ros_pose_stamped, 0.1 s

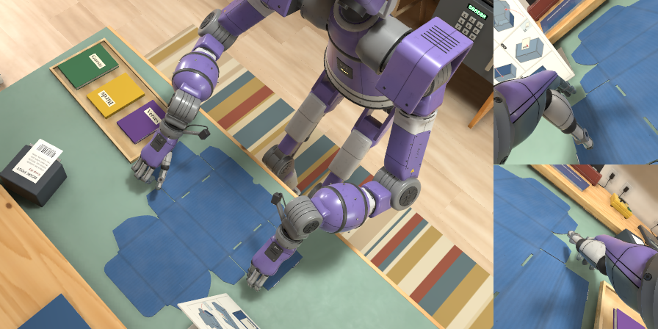R 509 -204 761, 0 0 -100, 100 -1 0, 0, tips 65 96 80, 23 81 105, 4 84 111, -13 78 106. L 497 186 777, -14 0 -99, -99 0 14, 95, tips 15 9 124, 21 -100 126, 4 -102 126, -13 -103 122. Base. Camera 961 435 2167, -40 -30 -87, -70 71 7
right_pose: {position: {x: 0.5094, y: -0.2045, z: 0.7611}, orientation: {x: 0.710, y: 0.704, z: 0.000, w: 0.000}}
right_gripper: {position: 0.0000}
right_thumb: {thumb_x: 0.0647, thumb_y: 0.0957, thumb_z: 0.0797}
right_index: {index_x: 0.0233, index_y: 0.0808, index_z: 0.1049}
right_middle: {middle_x: 0.0045, middle_y: 0.0840, middle_z: 0.1110}
right_ring: {ring_x: -0.0131, ring_y: 0.0783, ring_z: 0.1059}
left_pose: {position: {x: 0.4971, y: 0.1863, z: 0.7766}, orientation: {x: 0.705, y: -0.706, z: -0.049, w: 0.048}}
left_gripper: {position: 0.0951}
left_thumb: {thumb_x: 0.0151, thumb_y: 0.0088, thumb_z: 0.1241}
left_index: {index_x: 0.0210, index_y: -0.1003, index_z: 0.1260}
left_middle: {middle_x: 0.0040, middle_y: -0.1024, middle_z: 0.1255}
left_ring: {ring_x: -0.0125, ring_y: -0.1029, ring_z: 0.1216}
base: {forward: 0.0000, left: 0.0000, turn_left: 0.000}

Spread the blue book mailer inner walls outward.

right_pose: {position: {x: 0.5065, y: -0.2044, z: 0.7571}, orientation: {x: 0.710, y: 0.704, z: 0.000, w: 0.000}}
right_thumb: {thumb_x: 0.0648, thumb_y: 0.0956, thumb_z: 0.0798}
right_index: {index_x: 0.0234, index_y: 0.0814, index_z: 0.1053}
right_middle: {middle_x: 0.0045, middle_y: 0.0839, middle_z: 0.1110}
right_ring: {ring_x: -0.0131, ring_y: 0.0785, ring_z: 0.1056}
left_pose: {position: {x: 0.4950, y: 0.1870, z: 0.7717}, orientation: {x: 0.705, y: -0.706, z: -0.049, w: 0.048}}
left_gripper: {position: 0.0952}
left_thumb: {thumb_x: 0.0151, thumb_y: 0.0086, thumb_z: 0.1244}
left_index: {index_x: 0.0211, index_y: -0.1020, index_z: 0.1258}
left_middle: {middle_x: 0.0040, middle_y: -0.1020, middle_z: 0.1258}
left_ring: {ring_x: -0.0126, ring_y: -0.1034, ring_z: 0.1215}
